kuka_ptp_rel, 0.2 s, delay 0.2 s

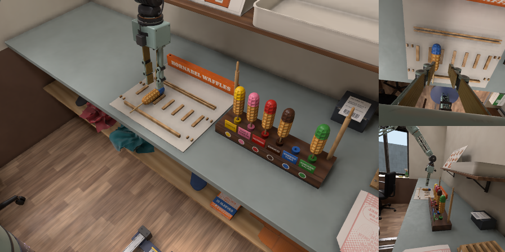R joints -11 50 89 1 49 11, 830 165 898, -15 -2 -99, 0 -100 2, 45. Torso joints 154. Camera 252 -576 1622, 48 47 -74, 65 -76 -7

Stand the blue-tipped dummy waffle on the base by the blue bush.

PTP_REL {A1 -0.05, A2 1.02, A3 -0.87, A4 0.52, A5 0.60, A6 -0.33}
